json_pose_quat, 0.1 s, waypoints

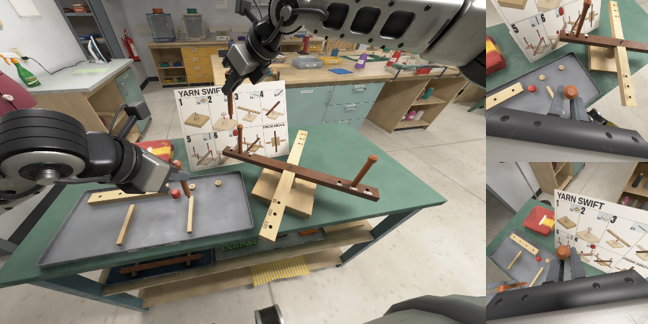R 556 -78 318, 52 43 -73, 64 -77 0, 13. L 395 64 194, 45 -44 -78, -71 -71 0, 13. Base. Head -13 43. Camera 121 -18 462, 72 -16 -68, -22 -98 0
{"right": {"position": [0.556, -0.078, 0.318], "rotation": [0.124, -0.876, -0.316, -0.344], "gripper": 0.013}, "left": {"position": [0.395, 0.064, 0.194], "rotation": [0.125, 0.871, -0.361, 0.307], "gripper": 0.013}, "base": [0.000, 0.000, 0.000], "head": [-0.219, 0.745]}

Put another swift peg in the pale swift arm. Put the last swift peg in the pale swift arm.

{"right": {"position": [0.568, -0.183, 0.311], "rotation": [0.123, -0.877, -0.313, -0.342], "gripper": 0.000}, "left": {"position": [0.362, -0.010, 0.205], "rotation": [0.154, 0.832, -0.445, 0.293], "gripper": 0.000}, "head": [-0.218, 0.744]}
